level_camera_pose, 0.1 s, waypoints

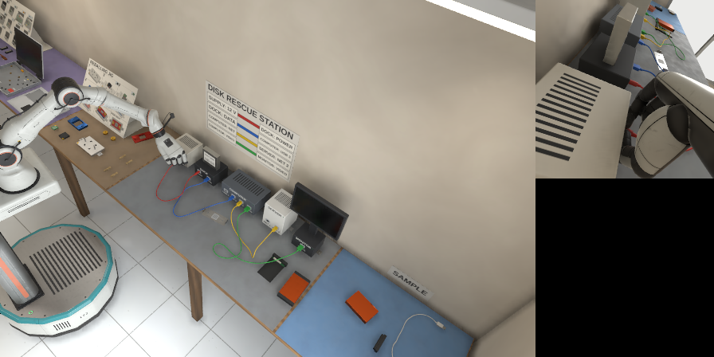R -310 1518 1474, 14 98 13, 69 0 -72, 0, tips 24 53 154, 26 78 157, 9 64 89, -14 62 79, -31 60 72. Base. Camera 1550, 8 73 68, 99 -11 0
R422879618514598513569500428000t500500500i500500500m500500500r500500500l500500500 B500500500

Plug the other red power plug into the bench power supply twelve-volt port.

R424879620514598514569500428001t505526485i505476484r500500499
